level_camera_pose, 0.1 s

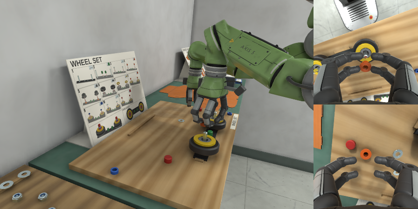R 183 332 961, 0 100 0, -6 0 -100, 36, tips 19 -26 130, 18 26 130, -18 27 130, -18 -26 130. L 171 263 597, 0 100 0, -69 0 -72, 15, tips 18 18 129, 18 -13 129, -18 -20 131, -18 20 131. Base. Camera 387, 1 33 94, 100 -4 0
R546583490500600500494500400036t500500500i500500500m500500500r500500500 L543566399500600500431500428015t500500500i500500500m500500500r500500500 B500500500

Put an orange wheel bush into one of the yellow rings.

R546583490500600500494500400037m500499500 L544568398500600500431500428015m500506497r500494497
